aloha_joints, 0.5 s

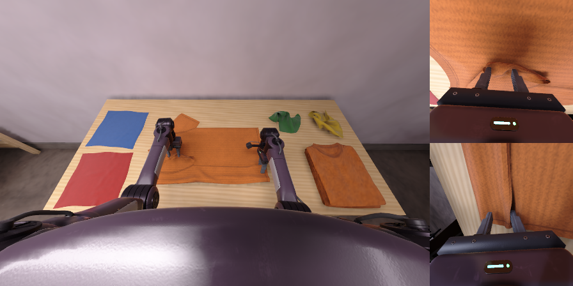R joints 12 1 5 70 -6 -108 -89, 420 -256 826, -44 0 -90, 90 0 -44, 39. L joints 22 1 -1 60 6 -98 -7, 502 236 828, -27 0 -96, 0 -100 0, 45. Torso joints 871. Base. Head 0 58. Camera 124 0 1567, 53 0 -85, 0 -100 0
[0.388, 0.012, -0.011, 1.042, 0.113, -1.703, -0.114, 0.41, 0.218, 0.023, 0.080, 1.220, -0.097, -1.887, -1.554, 0.36, 0.871, 0.000, 0.000, 0.000, 0.000, 1.014]

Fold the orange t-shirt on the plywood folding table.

[0.388, 0.009, -0.005, 1.039, 0.112, -1.654, -0.116, 0.32, 0.181, 0.017, 0.086, 1.314, -0.101, -1.892, -1.554, 0.36, 0.870, 0.000, 0.000, 0.000, 0.000, 1.014]
